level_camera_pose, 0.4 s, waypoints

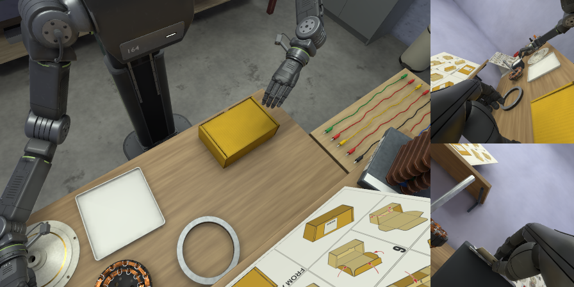R -365 693 -56, 48 54 -69, 32 -84 -44, 0, tips 13 35 104, 18 45 105, 3 45 105, -10 44 102, -23 41 92. L 198 560 466, -20 93 -30, 50 37 79, 59, tips 12 -3 104, 18 -76 105, 3 -75 106, -10 -76 102, -23 -77 91. Base. Camera 778, 5 88 48, 100 -6 0
R409673236548554431532416456000t500500500i500500500m500500500r500500500l500500500 L549640366480593470550537579059t500500500i500500500m500500500r500500500l500500500 B500500500

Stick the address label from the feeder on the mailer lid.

R406665239548554431532416456000t502513495i499493497m500493497r500497498l500501500 L549640367480593470550536579060t500499500i500501500l500501501 B500499500
